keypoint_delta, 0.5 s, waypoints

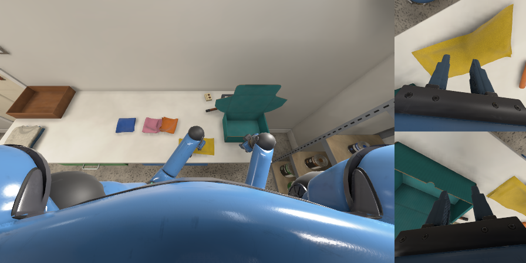R 274 706 283, -1 94 34, -77 21 -60, 41. L -6 776 295, -1 99 11, -82 -7 56, 38. Base. Head 0 63. Camera 872, 0 89 46, 100 0 0

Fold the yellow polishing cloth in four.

R535489509511500498488494516 L551514521484502476507500501 B500500500
